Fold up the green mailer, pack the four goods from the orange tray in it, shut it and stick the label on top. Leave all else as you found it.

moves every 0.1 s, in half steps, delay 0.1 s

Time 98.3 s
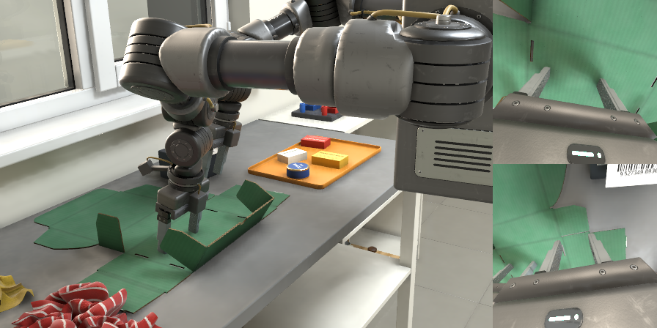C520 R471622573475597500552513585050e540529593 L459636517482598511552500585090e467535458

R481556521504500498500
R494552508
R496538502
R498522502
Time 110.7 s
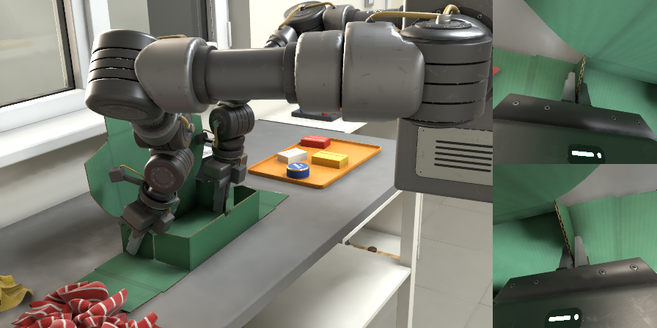C520 R478636553482598511551500586003e531541582 L439634505457587526552500586002e459536438

hold
R498502502
R496486498
R496462498
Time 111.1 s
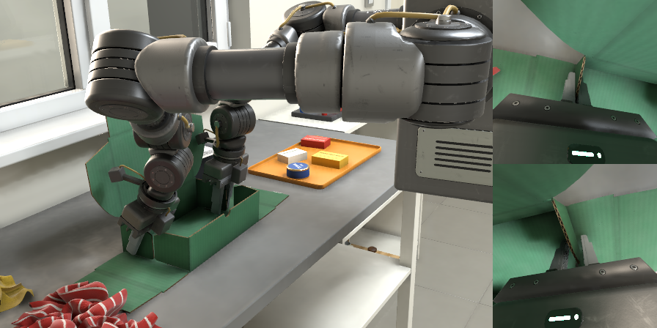C520 R479635553482598511552500586025e531541582 L439634505458587526552500586003e459536438

R498430498
R504412500498502500475 L492518504
R512414510490502504500
R519428525480500509500
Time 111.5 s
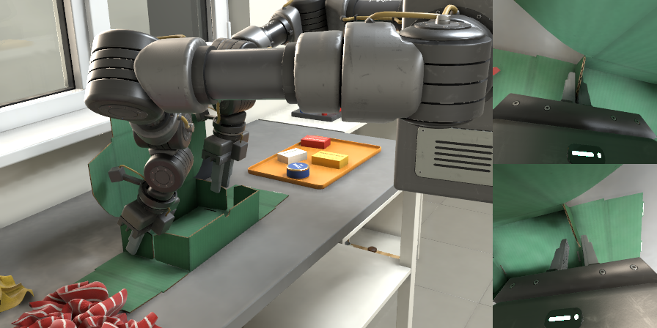C520 R480620553481598510552502585025e532532584 L439634505458587526552500586002e459536438

R530452543465498515500
R538470553455498522500
R544482560449500524500 L492518504508500506500
R544484562449500526500 L492516504512500502500
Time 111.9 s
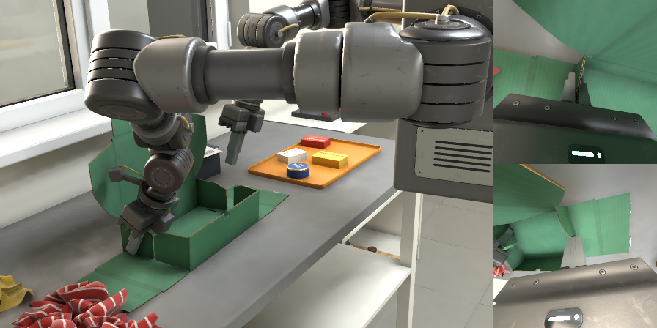C520 R487610561468594486550529582000e551530604 L439634505458587526552500585003e459536438

R544494564449498528500e667550576 L492516502518500499500e489512466
R544504566451498528500 L492516502524500495500
R544514568453500526500 L492516502526498493500
R542522564459500524500 L492516502526498493500
